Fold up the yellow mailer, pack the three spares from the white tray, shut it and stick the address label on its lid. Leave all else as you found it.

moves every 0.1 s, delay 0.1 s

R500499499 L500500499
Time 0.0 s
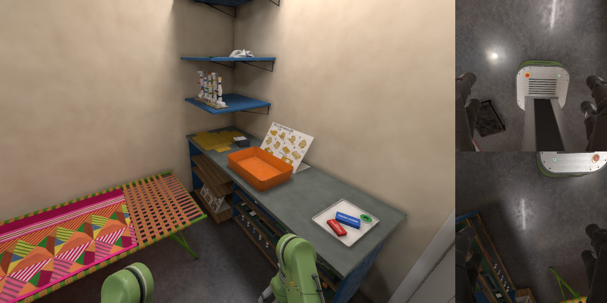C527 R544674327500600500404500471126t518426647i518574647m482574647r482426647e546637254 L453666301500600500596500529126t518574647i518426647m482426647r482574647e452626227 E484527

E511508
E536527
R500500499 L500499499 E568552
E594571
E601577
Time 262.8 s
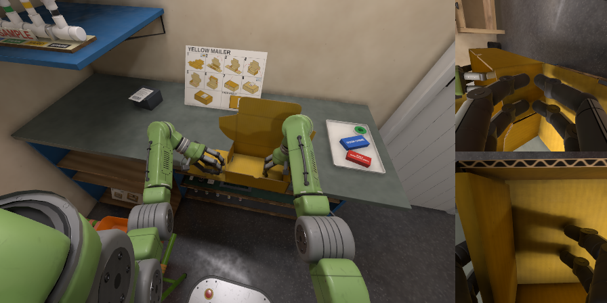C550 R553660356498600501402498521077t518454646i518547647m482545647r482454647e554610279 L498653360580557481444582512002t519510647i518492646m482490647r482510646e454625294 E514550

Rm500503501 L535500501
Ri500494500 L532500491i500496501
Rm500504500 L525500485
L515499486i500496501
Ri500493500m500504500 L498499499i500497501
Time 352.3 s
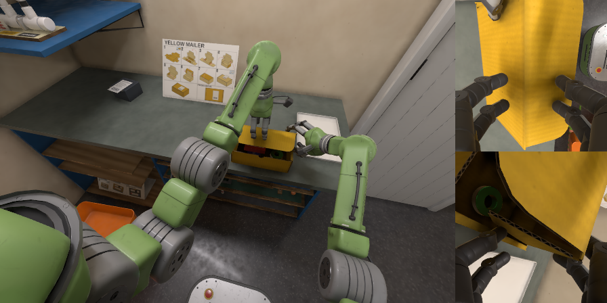C550 R566631377466558574468419549056t518464647i518535646m482536647r482464647e563616260 L531618374510599503476506403056t518536647i518464646m482464646r482536647e488580308 E514550

Rt501501500 L499509500499499503500
L500508501499499504500
L501507502497500505500
L501507503495500506500
R503497500i500499500e500499501 L501507504498500505500e509498510
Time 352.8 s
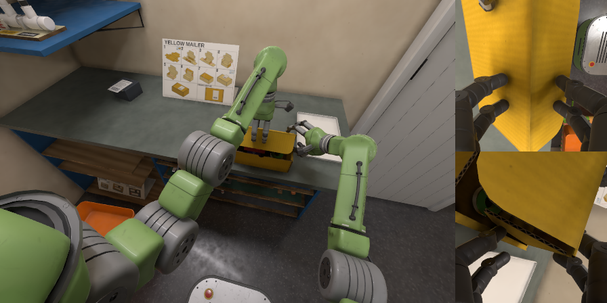C550 R566631378466558574468419549054t519463647i518533646m482536647r482464647e563615261 L532622376501600497477497403057t518537647i518464646m482464646r482538647e492577312 E514550

R512494500t500502500i500501500 L500508504504500501500t501499500
R522491499i500503501 L500507504509500498500m500500501r500497500
R529489496t499501500 L500505504511500497500t500497499i500504500m500503500r500496499
R532487494t499499500 L500504503510500498500t500493499i500509499m500509499r500491499
R534485492i500501500 L499502502
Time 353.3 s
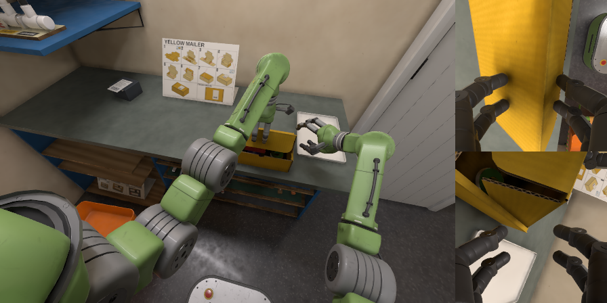C550 R578626377466558574468419548055t518465647i518535647m482536647r482464647e568612263 L532624378502599511477511403051t518535646i518467646m482467646r482535646e492586309 E514550

R534483489 L499502500504500499500t500495500i500506499m500507499r500492499
R533480486 L498505498505500498500t500497500i500503500m500503500r500496500
R525481487 L498508495507500498500t500499500i500501500m500501500r500499500
R512489492 L498509494508500498500i500499500m500499500
R502497498500500500500 L498509494509500498500t500501500m500498500r500501500
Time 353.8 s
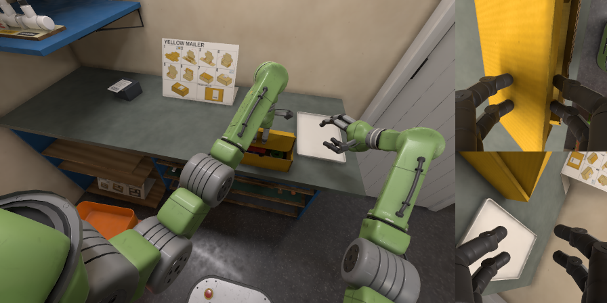C550 R593618371466557574468418548056t518464647i518536647m482536647r482464647e575608264 L532627377505598521477522405046t518532646i518470646m482470646r482532646e490594304 E514550

L498509495508500498500i500498500
L498510495508500498500
L498509495508500498500i500499501m500499501
L498510495508500498500i500499501r500500501
L498510496508500498500
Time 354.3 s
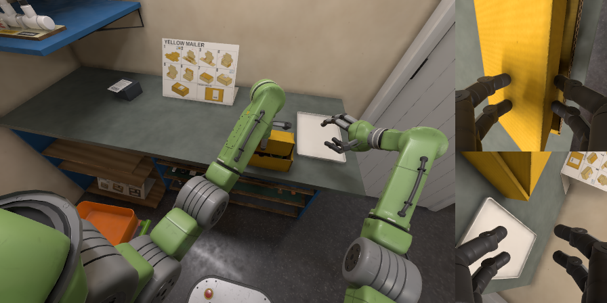C550 R593618371465557574468418548056t518464647i518536647m482536647r482464647e575608264 L531631375508593535478536409050t518534646i518468646m482468646r482534646e486605296 E514550

L498508497507500498500t500500501
Lr500499500
hold
L499501500t500499500m500499500
hold
Lr500499500
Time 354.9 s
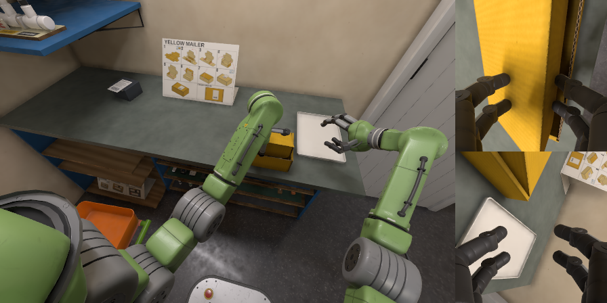C550 R593618372466557574468418548056t518464647i518536647m482536647r482464647e575608264 L531633375510591541479542412052t518535647i518467647m482466647r482535647e485610293 E514550

hold
R499499500
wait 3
L497501499499500500500
R499499500 L495502499497499501500t500499500r500499500
L495503497494499501500t500501500i500499500m500499500r500501500
L496503494492500502500t500502500i500499500m500499500r500502500
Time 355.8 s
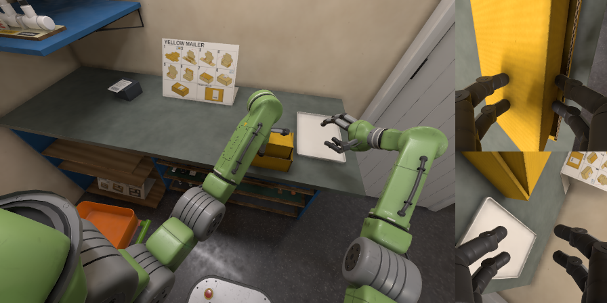C550 R592618372466557574468418548056t518464647i518536647m482536647r482464647e575608264 L530633374509593537479538410055t519536647i518465647m482464647r482536647e485608294 E514550

R498499499 L496504493491500502500t500502500i500499500m500499500r500502500
L496505493490500502500t500503500i500499500m500499500r500503500
L496506492491500502500t500507500i500494500m500494500r500508500
L497507492493500502500t500510500i500488500m500489500r500511500
L498507494495500501500i500489499m500489499
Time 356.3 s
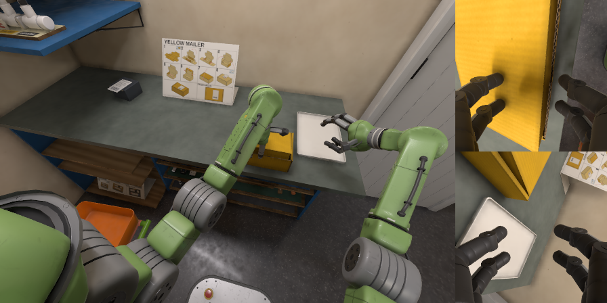C550 R592618371466557574468418548056t518464647i518536647m482536647r482464647e575608264 L529636370505597522478523405072t519544647i518456647m482456647r482544647e486603296 E514550

L498508496496500501500i500491499m500491499
L498509498497500501500r500501499
L499508499497500501500m500498500
L499507499i500500501m500500501
L499507499i500501500m500501500
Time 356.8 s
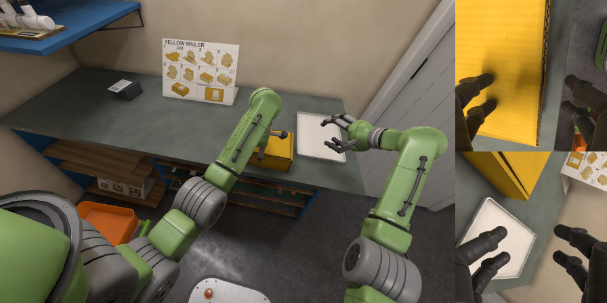C550 R592618372466557574468418548056t518464647i518536647m482536647r482464647e575608264 L529640369504598518477518404084t519548647i518447646m482447646r482548646e486603297 E514550

L499507499i500502500m500502500
L499505500i500503500m500504500
Li500504501
Li500505501m500505501
Li500506501m500506501
Li500506501m500506501
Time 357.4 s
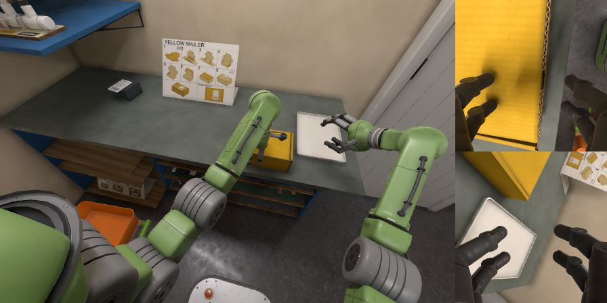C550 R592618372466557574468418548056t518464647i518536647m482536647r482464647e575608264 L529641369504598518477519404083t519548647i518449646m482449646r482548646e486604297 E514550

R498498500499501501500t500503500i500497500m500497500r500503500 L499502498t500499500r500496501
R491492500491504505500t500505500i500495500m500495500r500505500 L499493498t500494499i500510500m500510500r500491500e502498504
R483484501482507508500t500505500i500495500m500495500r500505500 L497482499t500490499i500513500m500513500r500488500
R479480502478508510500t500506500i500495500m500495500r500505500 L488468503500500499500i500512500m500512500r500488500
R479481501477508511500t500506500i500494500m500495500r500505500 L477463506501500499500t500493500i500512500m500512500r500488500
R480480501477509511500t500506500i500494500m500495500r500505500 L464470511504500499500t500490500i500512500m500512500r500488500
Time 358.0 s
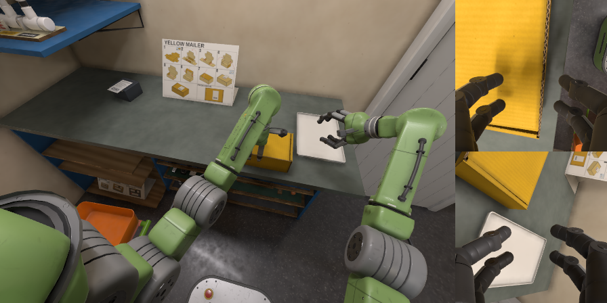C550 R586613372464570561484431570043t518471647i518530647m482530647r482470647e574595271 L526633369505598518477519404060t519538646i518462646m482462646r482535647e484600298 E514550

R480481502477509511500t500506500i500494500m500495500r500505500e502465527 L454482516507500498500t500489500i500512500m500512500r500489500
R479481502477509511500t500506500i500494500m500495500r500505500e503468529 L448491518509501497500t500488500i500511500m500510500r500495500
R480482502478508511500t500506500i500494500m500495500r500505500e503468528 L447494519510501497500t500496500i500505500m500505500r500496500
R480482502478508511500t500506500i500494500m500495500r500505500e503466527 L447495520511500497500t500496500i500504500m500504500
R481482501479509511500t500506500i500494500m500495500r500505500e502468525 L447494520511500497500i500504499m500505499r500494499
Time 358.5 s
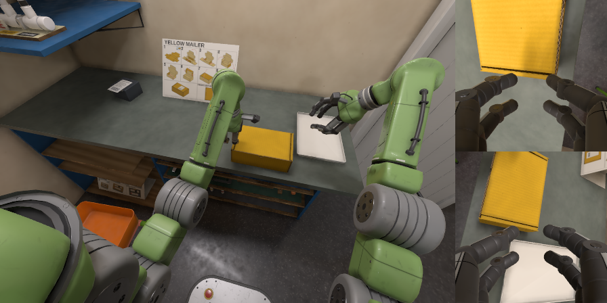C550 R574603372455583532510470595023t518482647i518520647m482522647r482478647e575577285 L498625380510593534478536409032t519525646i518477646m482477646r482523647e471606296 E514550

R481481500485509511500t500506500i500494500m500495500r500505500e501480517 L447495519510501498500t500491498i500513496m500513496r500486496e487508501
R482483500492508509500t500506500i500494500m500495500r500505500 L448494519511501498500t500499500i500501500m500501500r500499500
R488490499497505506500t500506500i500494500m500495500r500505500 L448494519511501497500i500497501m500496501r500505501
Rt500506500i500494500m500495500r500505500 L447495518511500497500i500494502
R500499498t500506500i500494500m500495500r500506500 L447495518511500497500r500504501
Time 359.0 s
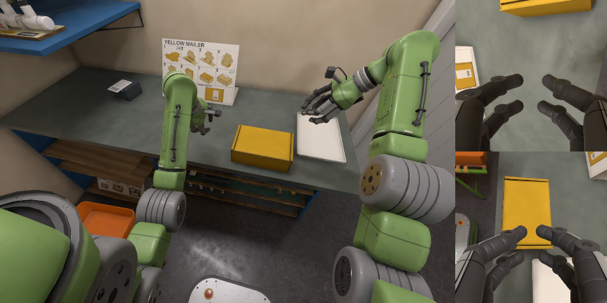C550 R567596373447581524524487596006t518490647i518512647m482515647r482485647e575570289 L473622390515586549479552417025t519522646i518480646m482480646r482520646e458612295 E514550

Rt500505500i500494500m500495500r500506500 L447496516511500497500
Ri500495500m500495500r500506500 L446496514511501497500
Ri500496499m500495500r500506500 L445496511512501497500
Rm500495500r500505500 L445497507512500497500
Rt500503498i500495498m500498499r500502499 L444497503511500497500
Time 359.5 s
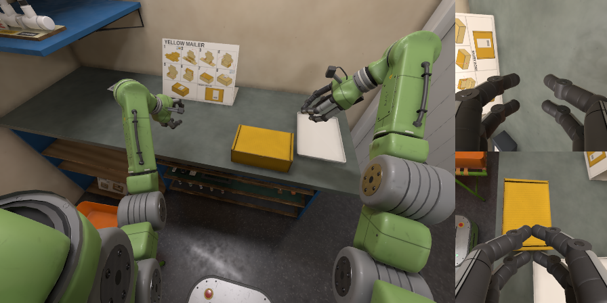C550 R567596373447581524524487596000t518494648i518507648m482508647r482493647e575570288 L444620398521573565481568430028t519522646i518478646m482478646r482522647e446616294 E514550

Rt500505498i500492497m500496498r500504498 L444498499511500497500
L444499496511500497500
Rt500505498i500492497m500495498r500505498 L445499492511501497500
Rm500496498 L445499489511501497500
L445501487511500497500
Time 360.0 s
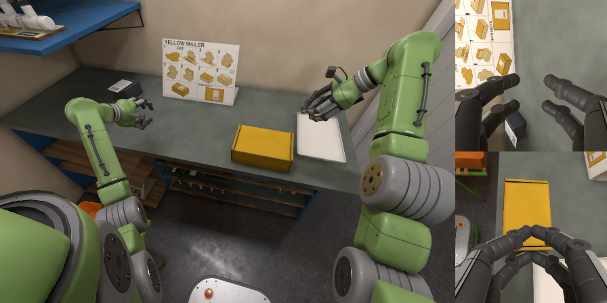C550 R567596373447581524524487596000t518495647i518507648m482507646r482494647e575570289 L414619397526557578485582445028t519522646i518478646m482478646r482522647e433619289 E514550

Rt500504498i500493497 L445501487511500497500
L446500487511500498500
L446500486510500498500
L446501486510500497500
L446501486511501497500
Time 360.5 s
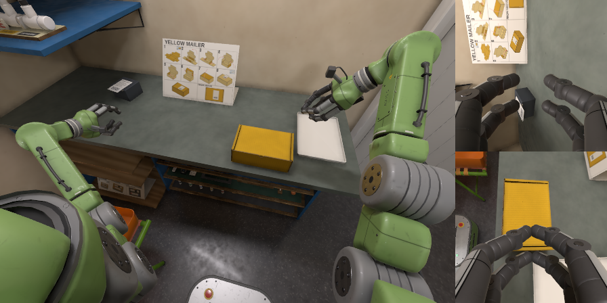C550 R567596373447581524524487596000t518495647i518507648m482507646r482494647e576570289 L385619391529540587489592462028t519522646i518478646m482478646r482522647e419618286 E514550

Rt500504498 L446500486511501497500
Rt500503498i500494497 L445500486510500497500
L446500486510500497500
L450500487509500498500
L469500492506499499500
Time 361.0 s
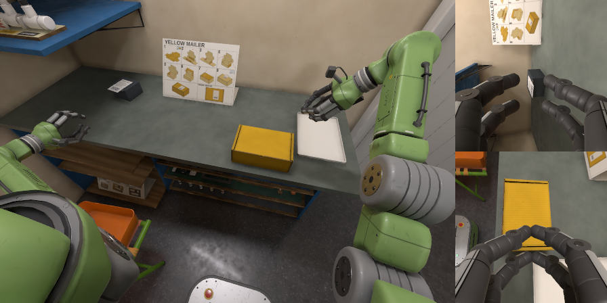C550 R568596373447581524524486596000t518494647i518506647m482507646r482494647e576571289 L356619384533520592494598481028t519522646i518478646m482478646r482522647e399608286 E514550

L490499497
Rt500503498
R502500499i500495498 L503498499
Rr500504498
B505504499
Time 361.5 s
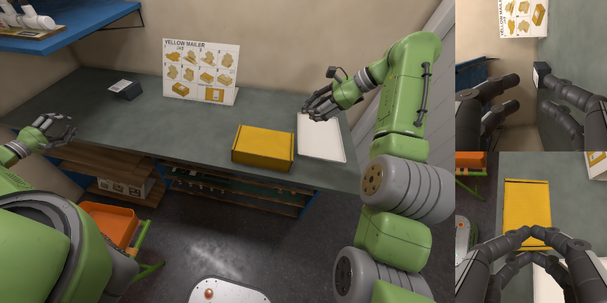C550 R568596373447581524524487596000t518494646i518506647m482507646r482494647e576571289 L350619383532517593494599484028t519522646i518478646m482478646r482522647e397606286 E514550

B513511497
B523518495
B532525493
Rt500503498 B540531491
Ri500496497 B546536489
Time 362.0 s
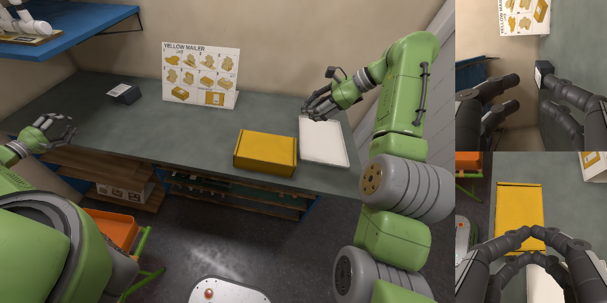C550 R567596374447581525524486596000t518494646i518506647m482507646r482494646e574571293 L350619384532517593494599484028t519522646i518478646m482478646r482522647e396606291 E514550

B550539488
Ri500496498 B552540488
B552540488
Rt500502499 B550539489
B546536490
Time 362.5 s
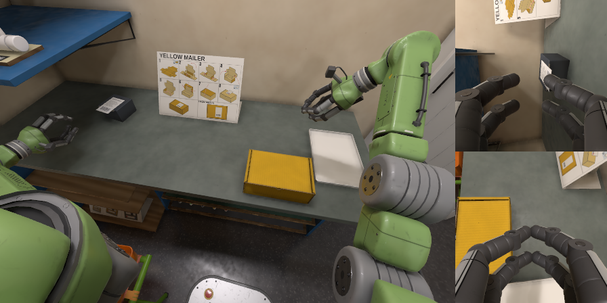C550 R568596373447581524524487596000t518494646i518506646m482507646r482494646e575570291 L351620383532517593495599484028t519522646i518478646m482478646r482522647e397606289 E514550

Ri500496498 B540532491
Rm500497498e500505503 Le498503502 B534526492
Rr500503498 B526520494
B516513496
hold
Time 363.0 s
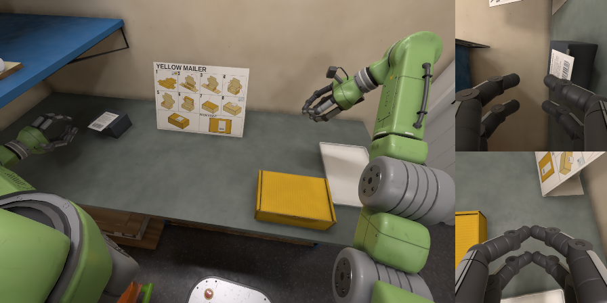C550 R568596372447581524524487596000t518493646i518506646m482507646r482494646e576572288 L351620382532517593494598484028t519522646i518478646m482478646r482522647e398607285 E514550

hold
Rm500497499
hold
hold
hold
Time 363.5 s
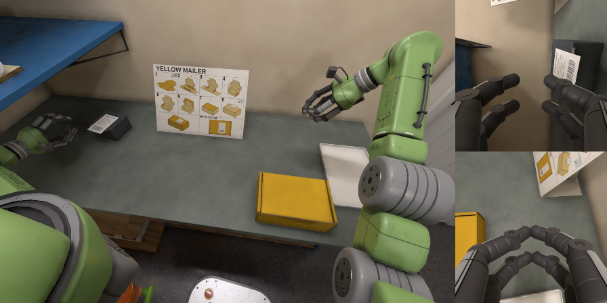C550 R568596373447581525524486596000t518493646i518506646m482507646r482494646e576572290 L350619383532517593494599484028t519522646i518478646m482478646r482522647e397607287 E514550

hold
Ri500497499
hold
hold
L501499499
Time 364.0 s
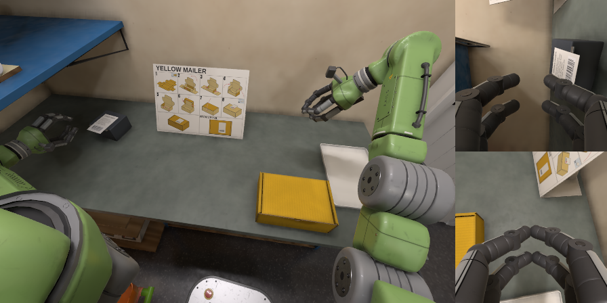C550 R568596373447581524524486596000t518493646i518506646m482507646r482494646e576572289 L350619383532517593494599484028t519522646i518478646m482478646r482522647e398607286 E514550

R500504500e500504502 L501504500e499504501
R500512499e500512501 L501511499e500511501
R500520498m500496499e500520501 L501519499e500517501
R501524498r500504499e500524500 L501524499e499520501
R501524499e500523501 L501523499e499521501
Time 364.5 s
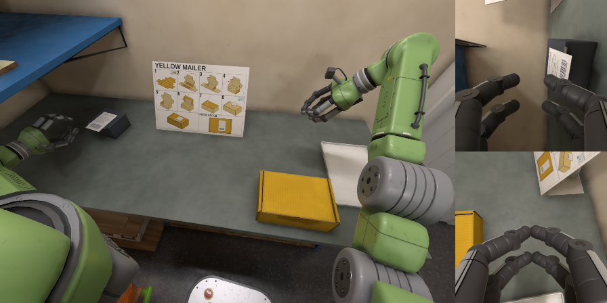C550 R568598373447581524523487596000t518493646i518506646m482507646r482494646e576573289 L350621383532517593494599484028t519522646i518478646m482478646r482522647e398607286 E514550

R501521499e500521501 L501520498e499521501
R501519498e500520501 L500518498e499520501
R501520498e500521501 L500519499e499521501
R501520498e500521502 L501518499e500522501
R500515499e500517502 L501514499e500520501
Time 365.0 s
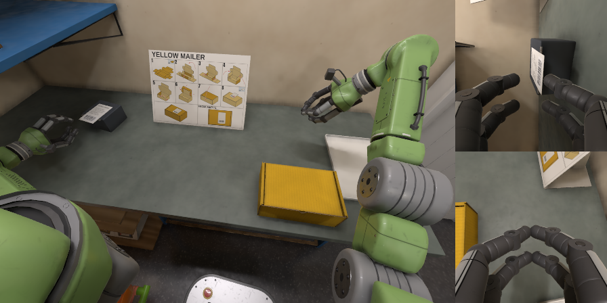C550 R568598373447581524524487596000t518493646i518506646m482507646r482494646e576574289 L350621383532517593494599484028t519522646i518478646m482478646r482522647e397608286 E514550

Re500509502 L501506499
hold
R501499498
hold
hold
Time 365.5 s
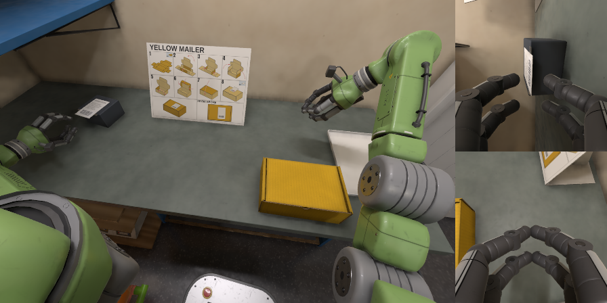C550 R568596373447581524524487596000t518493646i518506646m482507646r482494646e576572289 L350619383532517593494599484028t519522646i518478646m482478646r482522647e397607286 E514550

L506502512
L512504524
L513503527
L511501523
L508500518
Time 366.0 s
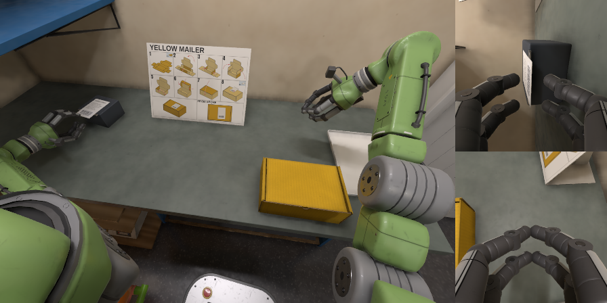C550 R568596373447581524524487596000t518493646i518506646m482507646r482494646e576572289 L354621392533517593494599484028t519522646i518478646m482478646r482522647e398605292 E514550

L506499514
L504499507
hold
L501498499
hold
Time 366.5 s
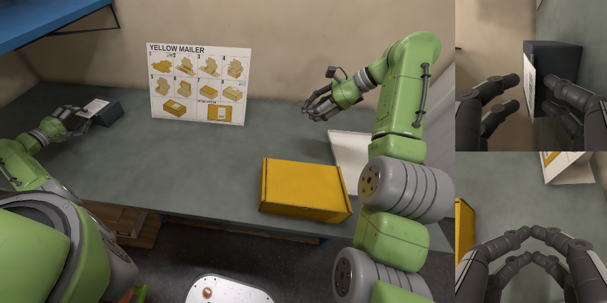C550 R568596373447581524524487596000t518493646i518506646m482507646r482494646e576572289 L356621398532517593494599484028t519522646i518478646m482478646r482522647e399604294 E514550

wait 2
Lt500496500i500504500m500504500r500495500
hold
Lt500496500i500504500m500504500r500495500
Lt500496500i500504500m500504500r500495500
Rm500497499 Lt500496500i500504500m500504500r500495500
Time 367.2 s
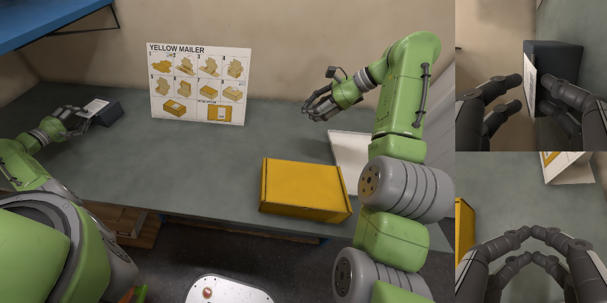C550 R568596373447581524524487596000t518493646i518506646m482507646r482494646e576572289 L356621398532517593494599484019t519518646i518482646m482482646r482517647e399604294 E514550

Lt500496500i500504500m500504500r500495500
Ri500496498r500503498 Lt500496500i500504500m500504500r500495500
Lt500496500i500504500m500504500r500495500
Lt500496500i500504500m500504500r500495500
Lt500496500i500504500m500504500r500494500
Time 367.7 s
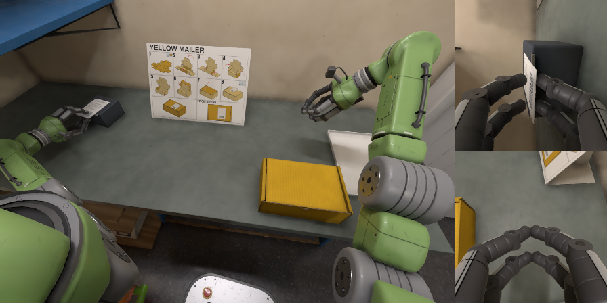C550 R568596373447581524524487596000t518493646i518506646m482507646r482494646e576572289 L356621398532517593494599484007t519511646i518488646m482488646r482510647e399604294 E514550

Lt500496500i500505500m500504500
Lt500496500i500505500m500504500
Lt500496500i500505500m500504500
Lt500498499i500505498m500504498r500494497
Lt500492496i500513493m500512494r500484492
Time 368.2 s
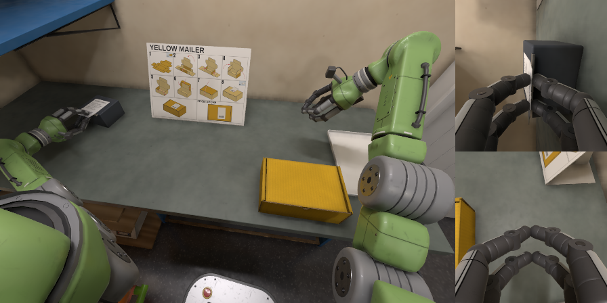C550 R568596373447581524524487596000t518493646i518506646m482507646r482494646e576572289 L356621398532517593494599484000t519506647i518493647m482492647r482506647e399604294 E514550

Rr500504499 Lt500486492i500521487m500520488r500476486
Lt500485492i500523487m500522488r500475486
hold
hold
L501498497
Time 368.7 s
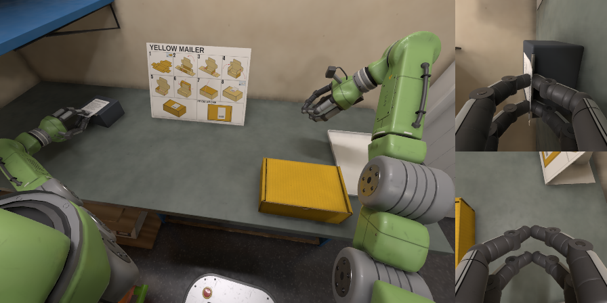C550 R568596373447581524524487596000t518493646i518506646m482507646r482494646e576572289 L356621398532517593495599484000t519505645i518494646m482494645r482504646e399604294 E514550

hold
hold
Ri500497499 L501493497
L501488497
L501482496
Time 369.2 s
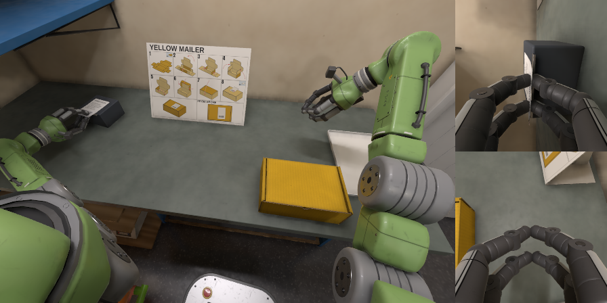C550 R568596373447581524524487596000t518493646i518506646m482507646r482494646e576572289 L356619397532517593495599484000t519505645i518494646m482493645r482504646e399604294 E514550

L500477496
Rm500496498 L499471493498501501500
L498466489497501501500
L496462485495500502500
L495464483494500502500
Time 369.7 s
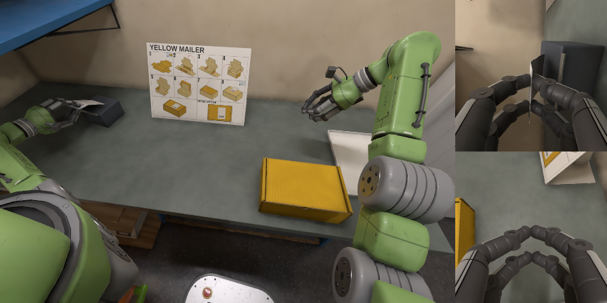C550 R568596373447581524524487596000t518493646i518506646m482507646r482494646e576572289 L355606394532521592493598480000t519505645i518494646m482493645r482504646e398601292 E514550

L496476487496500502500
L499491495
L501499499
hold
hold
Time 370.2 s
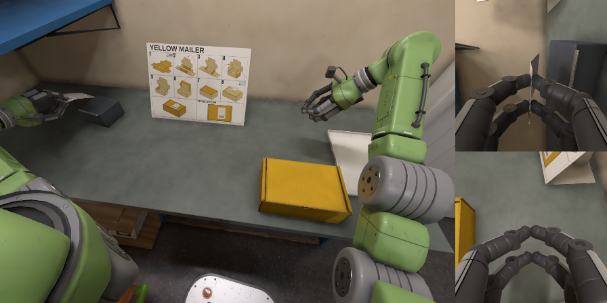C550 R568596373447581524524487596000t518493646i518506646m482507646r482494646e576572289 L354599390531526591491597475000t519505645i518494646m482493645r482504646e397598292 E514550

Rm500497499
L501498499
hold
hold
hold
L501498499 B498498501
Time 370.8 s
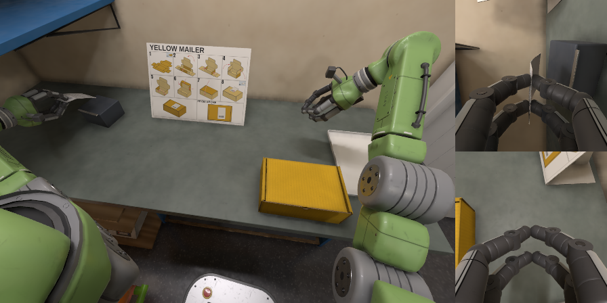C550 R568596373447581524524487596000t518493646i518506646m482507646r482494646e576572289 L354598390532526591491597476000t519505645i518494646m482493645r482504646e397598292 E514550

B491492502
B482483505
B473475507
B465468509
L503496496 B458462511
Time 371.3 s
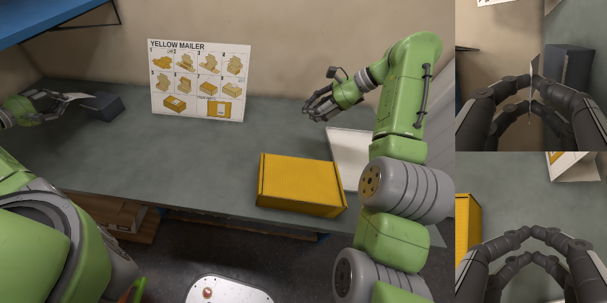C550 R568596372447581524524487596000t518493646i518506646m482507646r482494646e578572285 L354598390532526591491597475000t519505645i518494646m482493645r482504646e399598287 E514550

B454458512
B453456512
B453456512
B456459512
Ri500496499 B460463511
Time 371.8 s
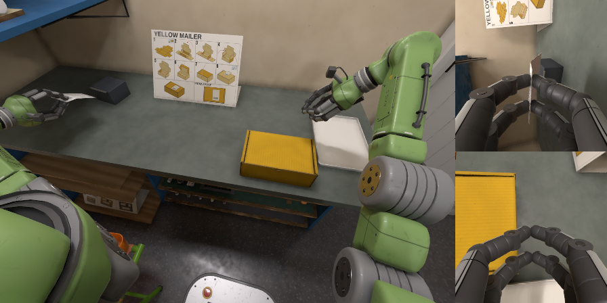C550 R568596373447581524524486596000t518493646i518506646m482507646r482494646e577572287 L354598391532526591491597476000t519505645i518494646m482493645r482504646e399598289 E514550

B466469509
B473476507
Ri500496498 B483484504
B493493502
hold
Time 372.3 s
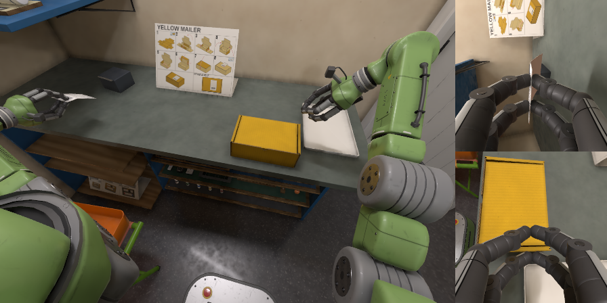C550 R567596374447581525524486596000t518493646i518506646m482507646r482494646e575572291 L354598391531526591491597476000t519505645i518494646m482493645r482504646e397598293 E514550

hold
hold
hold
hold
hold
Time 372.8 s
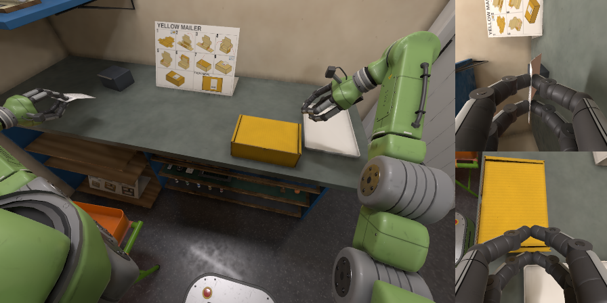C550 R568596373447581524524487596000t518493646i518506646m482507646r482494646e576572289 L354598390532526591491597476000t519505645i518494646m482493645r482504646e398598291 E514550

hold
hold
hold
R492509511493500501500e499498521 L521498498
R483518523487499502500 L543498497500499500500
